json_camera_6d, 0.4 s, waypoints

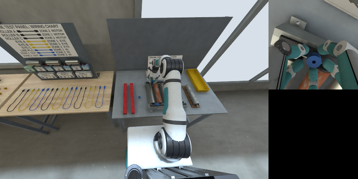R 213 -100 1055, 0 60 80, 90 35 -26, 36, tips 0 -26 147, 25 -8 147, 15 21 147, -16 21 147, -25 -8 147. Base. Camera 886, 0 -60 -80
{"arm": {"position": [0.213, -0.100, 1.055], "rotation": [0.442, -0.718, 0.537, 0.897, 0.354, -0.264], "gripper": 0.036, "thumb": [0.000, -0.026, 0.147], "index": [0.025, -0.008, 0.147], "middle": [0.015, 0.021, 0.147], "ring": [-0.016, 0.021, 0.147], "little": [-0.025, -0.008, 0.147]}, "base": [0.000, 0.000, 0.000]}

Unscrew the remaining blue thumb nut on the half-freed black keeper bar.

{"arm": {"position": [0.213, -0.100, 1.055], "rotation": [0.967, -0.204, 0.153, 0.255, 0.774, -0.580], "gripper": 0.037, "thumb": [0.000, -0.026, 0.147], "index": [0.025, -0.008, 0.147], "middle": [0.016, 0.021, 0.147], "ring": [-0.015, 0.020, 0.146], "little": [-0.025, -0.008, 0.147]}, "base": [0.000, 0.000, 0.000]}
